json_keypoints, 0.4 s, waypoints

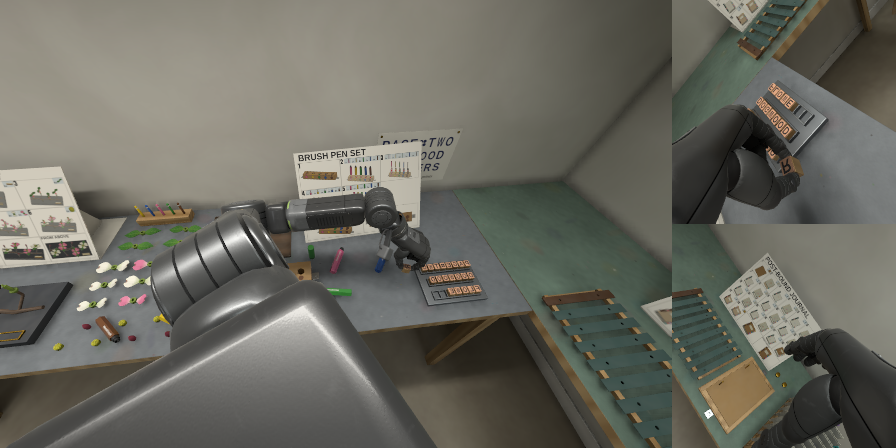R 443 -412 480, 0 0 -100, 100 0 0, 96, tips 15 -12 123, 21 106 124, 4 106 125, -13 107 122, -28 104 102. L 387 247 105, 0 2 -100, -73 68 1, 5, tips 15 -33 124, 16 -61 125, 7 -45 63, -10 -43 56, -22 -42 50. Base. Head 57 48. Camera 34 65 671, 36 55 -75, 83 -55 0
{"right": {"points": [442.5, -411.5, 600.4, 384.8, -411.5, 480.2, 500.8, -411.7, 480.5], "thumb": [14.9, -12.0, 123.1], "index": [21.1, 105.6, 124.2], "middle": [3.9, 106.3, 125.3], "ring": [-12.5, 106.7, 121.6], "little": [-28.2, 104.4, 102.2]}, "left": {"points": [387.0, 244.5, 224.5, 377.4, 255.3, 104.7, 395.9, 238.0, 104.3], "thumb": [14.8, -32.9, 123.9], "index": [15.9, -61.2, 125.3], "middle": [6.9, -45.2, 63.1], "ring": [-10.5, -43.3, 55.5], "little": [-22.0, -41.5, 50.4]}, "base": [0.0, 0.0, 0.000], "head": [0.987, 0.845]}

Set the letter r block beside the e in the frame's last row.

{"right": {"points": [442.9, -411.9, 600.1, 385.2, -411.7, 480.0, 501.2, -411.9, 480.2]}, "left": {"points": [428.4, 188.2, 221.3, 427.4, 198.9, 101.4, 431.6, 179.4, 101.3], "thumb": [19.1, -63.9, 109.9], "index": [21.6, -29.2, 109.3], "middle": [6.8, -45.2, 63.0], "ring": [-10.7, -43.6, 55.3], "little": [-21.4, -40.6, 51.1]}, "base": [0.0, -0.1, 0.000]}
